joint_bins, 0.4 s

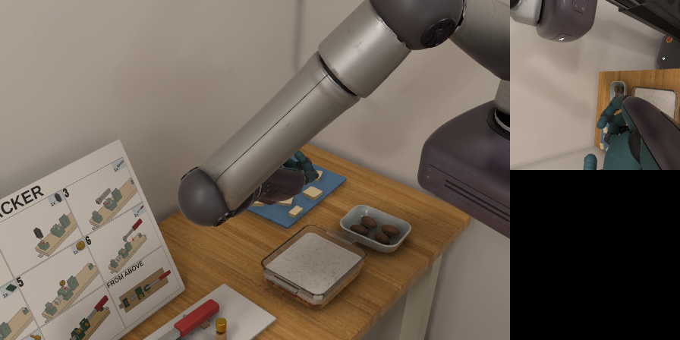R joints -88 64 -24 82 -20 96 -88, 307 280 343, 73 -68 9, -49 -61 -63, 23, tips 17 20 106, 17 73 107, 6 43 74, -10 40 66, -21 39 60. Torso joints 932. Camera -405 953 935, 63 -54 -55, -64 -77 3

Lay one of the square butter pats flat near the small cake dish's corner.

139 121 121 138 150 98 164 62 128 128 128 128 128 128 128 128 128 128 128 128 128 128 128 128
